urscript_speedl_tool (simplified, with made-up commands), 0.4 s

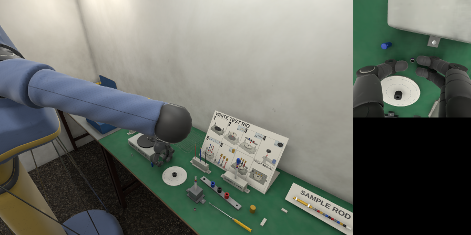R -122 840 865, 0 100 -1, 63 1 78, 18, tips 0 -21 158, 15 19 160, -15 19 160. Base. Camera 1653, -3 52 85, 100 5 0

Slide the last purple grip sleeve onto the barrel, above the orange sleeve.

speedl(in_tool([0.003, 0.000, 0.032, 0.00, 0.00, 0.00]), a=5)
rq_move(225)
set_thumb([0.000, 0.000, 0.000])
set_index([0.000, 0.000, 0.000])
set_middle([0.000, 0.000, 0.000])
set_base([0.000, 0.000, 0.000])
